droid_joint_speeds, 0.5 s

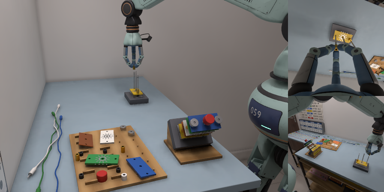R joints 49 56 56 3 66 -125, 426 -503 168, -2 1 -100, 27 96 1, 7, tips 0 -11 147, 11 6 147, -10 6 146. Torso joints 320. Base. Camera 708 654 405, -26 -91 -32, -96 28 0

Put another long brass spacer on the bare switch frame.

[0.00, 0.07, -0.02, 0.01, -0.02, -0.01, 1.00, 0.000, 0.000, 0.000, 0.000, 0.000, 0.000, 0.000, 0.000, 0.000, 0.000, 0.000, 0.000, 0.000]
